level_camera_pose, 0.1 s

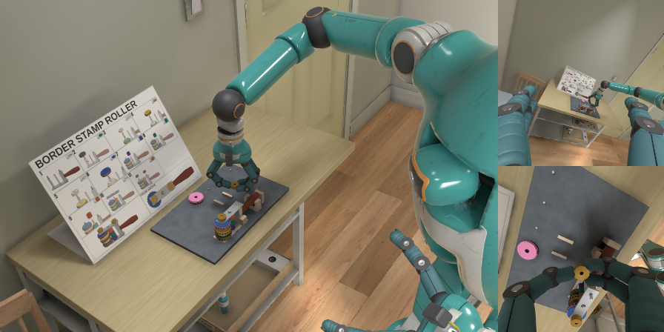R -82 924 1085, -1 100 -1, 99 1 -13, 11, tips 0 -16 129, 12 13 131, -12 12 130. L 124 601 501, -69 7 72, 63 -43 65, 126, tips 0 75 145, 12 -74 147, -12 -74 147. Base. Camera 993, -3 62 78, 100 5 0
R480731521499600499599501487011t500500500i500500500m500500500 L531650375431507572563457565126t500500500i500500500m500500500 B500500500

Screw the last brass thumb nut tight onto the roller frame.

R481729513500600499597501526000t500505498i500497499m500496498
